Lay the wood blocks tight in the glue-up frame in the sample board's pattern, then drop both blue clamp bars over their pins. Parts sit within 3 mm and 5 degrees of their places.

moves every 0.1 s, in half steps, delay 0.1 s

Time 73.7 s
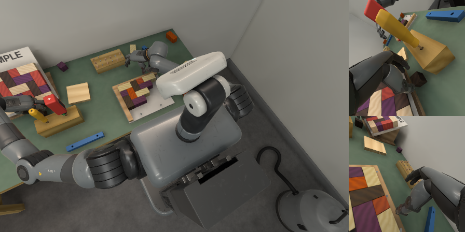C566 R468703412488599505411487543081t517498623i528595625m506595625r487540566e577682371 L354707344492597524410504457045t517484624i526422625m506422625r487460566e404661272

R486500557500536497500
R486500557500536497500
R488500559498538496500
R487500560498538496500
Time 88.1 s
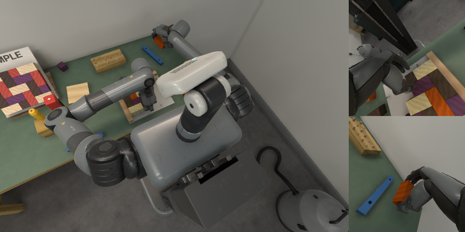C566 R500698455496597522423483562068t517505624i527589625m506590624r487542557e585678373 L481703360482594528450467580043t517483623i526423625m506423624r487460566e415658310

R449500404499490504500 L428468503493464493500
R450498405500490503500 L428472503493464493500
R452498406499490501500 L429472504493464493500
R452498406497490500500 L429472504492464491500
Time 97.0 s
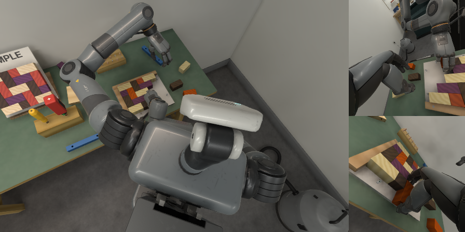C566 R494715361516598515453494588075t517501624i528592625m506593625r486543556e583685305 L500673402504600499416504554045t517484623i526423625m506422624r487460567e427641351

R509484505506496529500r500500501
R501486514506494527500
R490490523504496522500i500499500
R480494528502498513500
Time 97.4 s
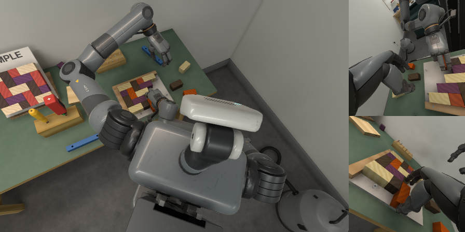C566 R494712363494598519452480586077t517501624i528594625m506594625r486543557e591686301 L500673402504600499416504554045t517484623i526423625m506422624r487460567e427641350

R477498525
R481500521
R490500515
R499498501501500501500
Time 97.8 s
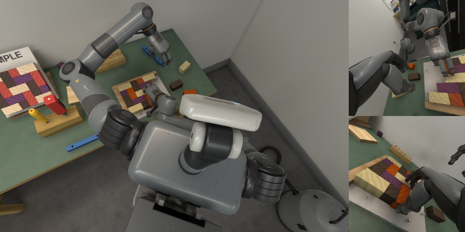C566 R489711369488597520453477585076t517501624i528593625m506594625r486543557e588686303 L500673402504600499416504554045t517484623i526423625m506422624r487460567e427641350

R505498491
R505498491t501503501
Rt500501500r500499503
Rt500499500r500498506
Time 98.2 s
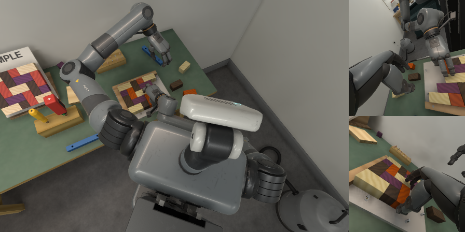C566 R490711368488597521453476585076t517501624i528593625m506594625r486543557e589686302 L500673402504600499416504554045t517484623i526423625m506422624r487460567e427641350

Rr500498507
R500496500r500499505 L503502500
R503480497r500499504 L513514498500506500500
R507462495499498499500t500498500i500502500m500502500 L524530497500512500500
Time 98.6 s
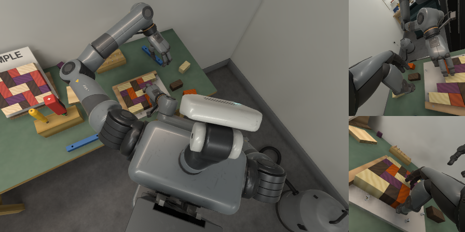C566 R490710368488597521453476585077t517500624i528593625m506594625r487541564e589686302 L500673402504600499416504554045t517484623i526423625m506422624r487460567e427641351

R528462496490490494500 L541552496500518500500
R553472494481482488500 L553572494500524500500
R568484493478476486500e558464522 L562580494500526500500
R572490492479472484500 L563578492501528501500
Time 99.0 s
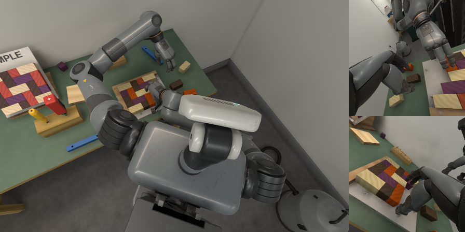C566 R496703367491599513446485583080t517498624i528595625m506595625r487540566e594683305 L508684401504600498424504565045t517484623i526423625m506422624r487460567e435647354

R577490491482470484500 L560578492503528500500
R582492490485468487500 L556574494501526499500
R586492488487466488500 L545558495500520500500
R591492488489466488500 L531540495501514501500
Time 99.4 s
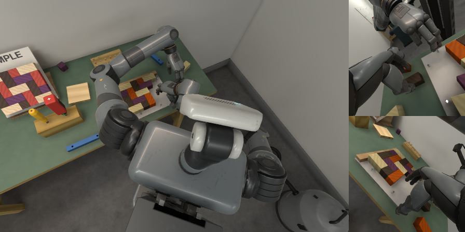C566 R513701364501600499428502569081t517498624i528595625m506595625r487540566e608674307 L522702400503600497439504579045t517484623i526423625m506422624r487460567e449655358

R594492487492466491500 L515518498
R598492486495462493500
R598492486498462496500
R601492486500464500500
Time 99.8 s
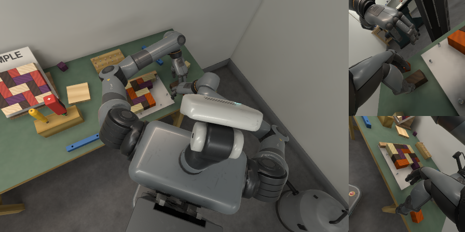C566 R534700361509599495412510546081t517498624i528595625m506595625r487540566e623666302 L526707399502600498444503583045t517484623i526423625m506422624r487460567e454657359

R603494487500464503500
R604494485500462506500
R601494486499464507500
R601494486500464508500
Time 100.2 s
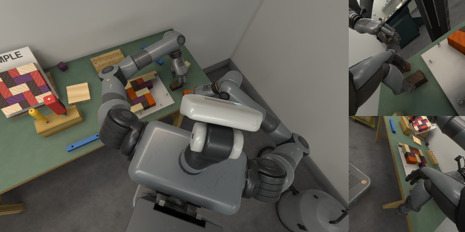C566 R556698357508600498402508519081t517498624i528595625m506595625r487540566e635659291 L526707399502600498444503583045t517484623i526423625m506422624r487460567e454657359

R600494487499464510500
R596494489498466511500
R579496490498472509500
R556498494498480506500
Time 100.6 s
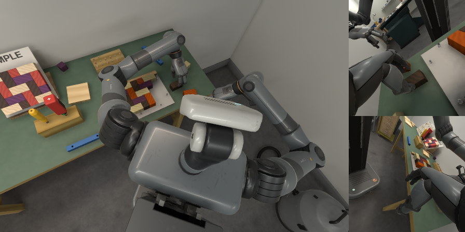C566 R577696354500600500400500492081t517498624i528595625m506595625r487540566e642654282 L526707399502600498444503583045t517484623i526423625m506422624r487460567e454657359

R531500498497490503500
hold
hold
R500500500
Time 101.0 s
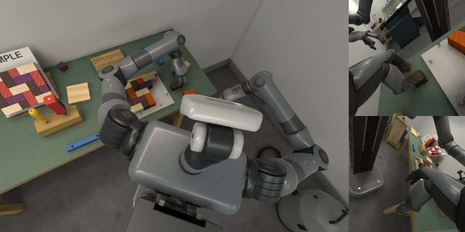C566 R585696353497600498402496482081t517498624i528595625m506595625r487540566e643653280 L526707399502600498444503583045t517484623i526423625m506422624r487460567e454657359

L500504500
L499520499
L500538497499502499500t500497500i500503500m500503500
L500544497t500492500i499508500m500508500
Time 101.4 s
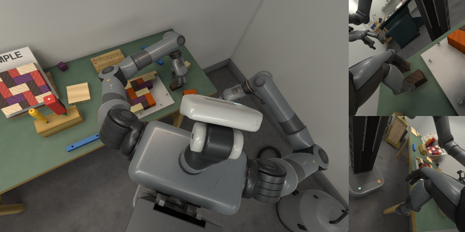C566 R585696353497600498402497483081t517498624i528595625m506595625r487540566e643653281 L526709399502600498444503583045t517484623i526423625m506422624r487460567e454658359

L500538500t500495500i500505500m500506500
L500522500t500495500m500501500r500500499
Lt500492499i500502499m500502499r500500497
Lt501488498i500505499m500504499
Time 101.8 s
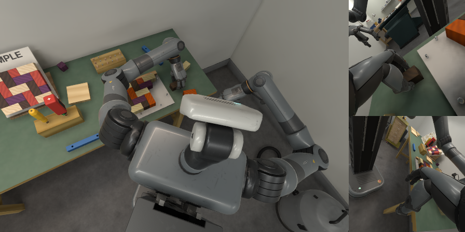C566 R585696353497600498402497483081t517498624i528595625m506595625r487540566e643653281 L526717399503600497445504583034t517479623i526428625m506428625r487460567e456660358

L499498499r500500497
L500480500t501489498i499508499m500507499r500500497e492488503
L500458500500498500500t501489498m500507498r500500497e486480506
L496442496500490500500t501488498r500500497
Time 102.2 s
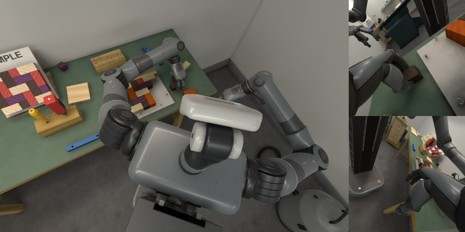C566 R585696353497600498402497483081t517498624i528595625m506595625r487540566e643653281 L526715399503600497445504583031t517476623i526428625m506428625r487460563e455659358

R497500500 L490438494500482500500r500500497
R486502509 L482452490500472500500
R472506523500498500500 L480470490500466500500t501487497r500499498
R453512538 L477484490499464499500
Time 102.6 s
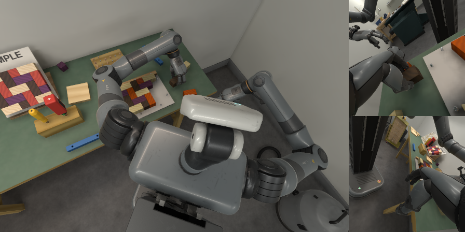C566 R584696354497600498402497483081t517498624i528595625m506595625r487540566e642654282 L524703398503600498434503575031t517477624i526429625m506429624r487460559e447656357

R435518549500496500500 L478486491499462499500
R427518555 L478488489499462499500r500499499
R423518557501496499500 L478488489500464500500
R423520557503496500500 L478490489500464500500
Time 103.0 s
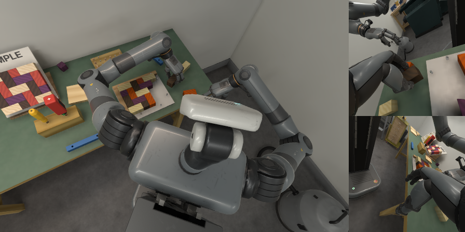C566 R571700364497600498402496480081t517498624i528595625m506595625r487540566e634658295 L519700395504600499415504553031t517477624i526429625m506429624r487459558e435655351

R425520557503496500500 L478490489499464499500r500499499
R430524555501496501500 L477492487500464500500
R434528551501496501500 L477494487500464500500e452474463
R447526539 L477498487500462500500
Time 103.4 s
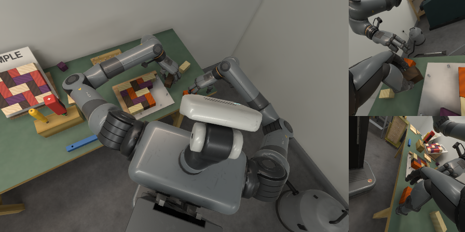C566 R554704377497600498403497477081t517498624i528595625m506595625r487540566e620660310 L514698393504600500404504528031t517477624i526429625m506429624r486458557e424653343

R466518526 L477498487500462500500
R485508514 L478500486500464500500
R497502503 L477502487500464500500
L478504489500464500500
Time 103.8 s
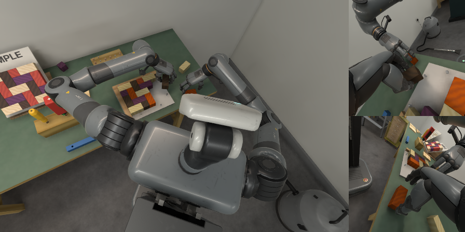C566 R546709384497600498403497475081t517498624i528595625m506595625r487540566e611660316 L508698390504600501400504499031t517477624i526429625m506429624r486457557e415647335

L478506489500464500500
L478508489500464500500
L478510489500462500500
L478510489500464500500
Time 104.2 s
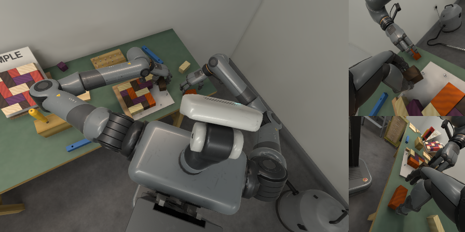C566 R546709383497600498403497476081t517498624i528595625m506595625r487540566e612660316 L503699388504600502404505472031t517477624i526429625m506429624r486457557e408640327

L482508490500470500500
L490504494500482500500
hold
hold
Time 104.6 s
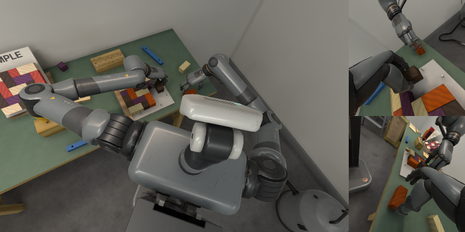C566 R546709383497600499403497476081t517498624i528595625m506595625r487540566e612660316 L500701386504600503413505452031t517477624i526429625m506429624r486457557e405637321

hold
hold
L503514500
L503530500
